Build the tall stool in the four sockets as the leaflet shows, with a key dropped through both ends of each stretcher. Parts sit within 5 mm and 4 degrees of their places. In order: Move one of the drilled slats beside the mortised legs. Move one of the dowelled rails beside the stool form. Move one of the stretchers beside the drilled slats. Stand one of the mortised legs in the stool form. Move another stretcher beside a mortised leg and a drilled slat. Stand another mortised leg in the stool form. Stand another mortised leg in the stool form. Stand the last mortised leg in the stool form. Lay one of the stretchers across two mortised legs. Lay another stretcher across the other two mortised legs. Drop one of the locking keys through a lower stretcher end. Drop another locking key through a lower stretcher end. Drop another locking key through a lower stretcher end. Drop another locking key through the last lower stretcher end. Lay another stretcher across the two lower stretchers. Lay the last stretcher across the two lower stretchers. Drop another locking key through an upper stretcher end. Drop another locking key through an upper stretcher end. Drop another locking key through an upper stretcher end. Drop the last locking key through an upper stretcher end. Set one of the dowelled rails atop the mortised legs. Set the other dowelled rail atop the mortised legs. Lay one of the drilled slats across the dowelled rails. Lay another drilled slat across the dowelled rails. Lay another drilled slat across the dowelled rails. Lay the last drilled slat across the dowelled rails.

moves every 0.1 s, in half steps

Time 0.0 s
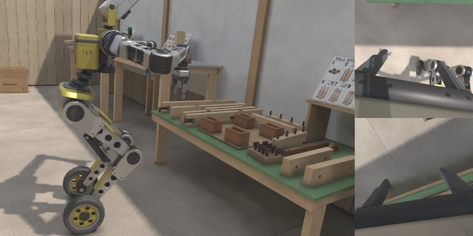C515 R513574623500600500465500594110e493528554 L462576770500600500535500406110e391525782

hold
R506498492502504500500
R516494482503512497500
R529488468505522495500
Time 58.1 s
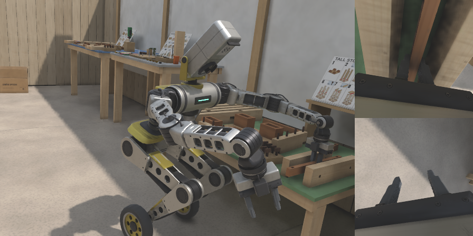C515 R578611436539591512592460505059e512574485 L680639588500600500554500416018e640578648

L500538500
L500526500
L500512500
hold
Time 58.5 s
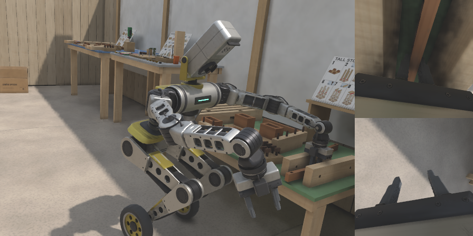C515 R578611436539591512592460505059e512574485 L680644588500600500554500416018e640580647

hold
L500506500501500498500
L501512498503500497500
L501512498503500497500
L502508500501500498500
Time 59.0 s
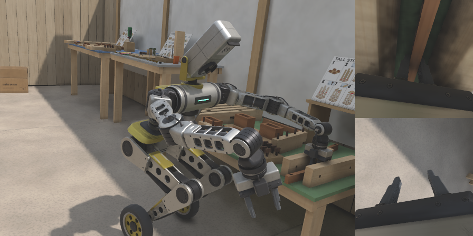C515 R578611436539591512592460505059e512574485 L680646587501600501554500416019e640581646

hold
L502502501501500498500
hold
hold
L500502500501500498516
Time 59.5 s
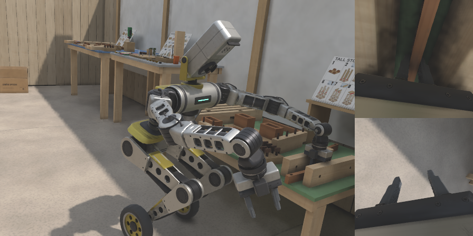C515 R578611436539591512592460505059e512574485 L680647588502600501554500416019e640581646

hold
L500502500500500500500
hold
L500492498
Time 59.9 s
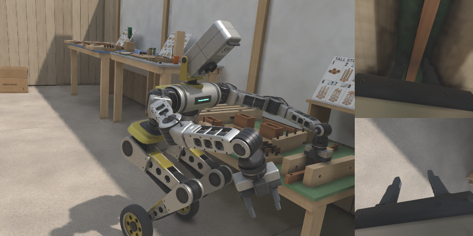C515 R578611436539591512592460505059e512574485 L680647588502600501554500416035e640581646

L500482498
L500466500
L498452500
L500456500
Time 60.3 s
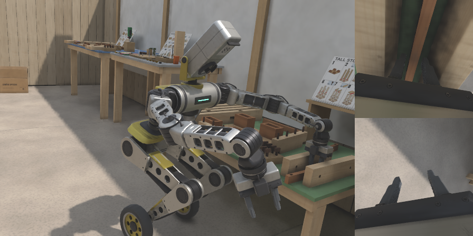C515 R578611436539591512592460505059e512574485 L680640587502600501554500416035e640579647

L500478500
hold
hold
L507480513501498498500
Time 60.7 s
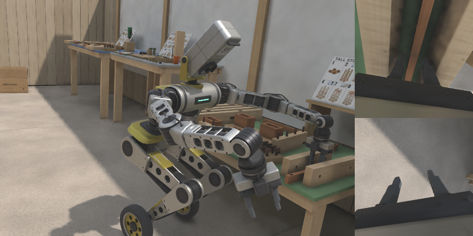C515 R578611436539591512592460505059e512574485 L680637587502600501554500416035e640578647

L517458529505498495500
L531442548506496490500
L541438564507494488505
L547444581507494488500
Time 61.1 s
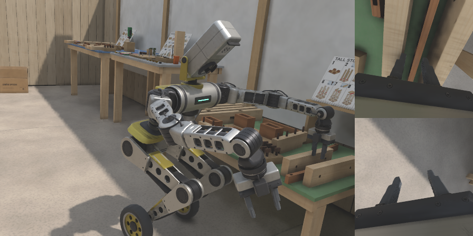C515 R578612436539591512592460505059e512574485 L685628595507600505556500417034e640573653

L549458589509496487500
L551472595509496487500
L550482599509496487500
L546486602511496487500
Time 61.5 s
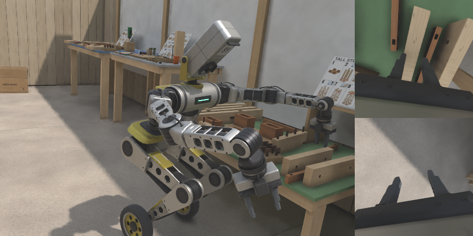C515 R578611436539591512592460505059e512574485 L697619617517598512559500419038e638570663

L544490602511496485500
L546498600511494485500
L547512597513492486500
L552528590511492487500
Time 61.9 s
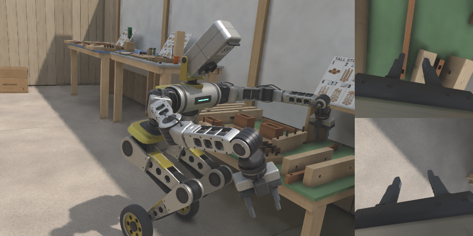C515 R578611436539591512592460505059e512574485 L707619639526594521562500422040e635570670

L552540584509492487500
L544540567506492492500
L534532545505494495500
L520518522503498495500
